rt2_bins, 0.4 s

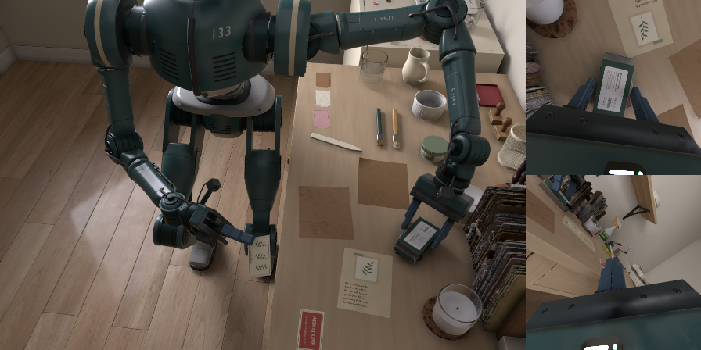R 447 159 63, 42 90 15, 30 -29 91, 0. L 369 526 39, 34 -26 -91, -61 -79 0, 64. Camera 988 262 830, -69 -9 -72, -12 99 -1

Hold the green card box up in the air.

0 131 127 147 166 174 132 254 128 128 127 127 128 127 145
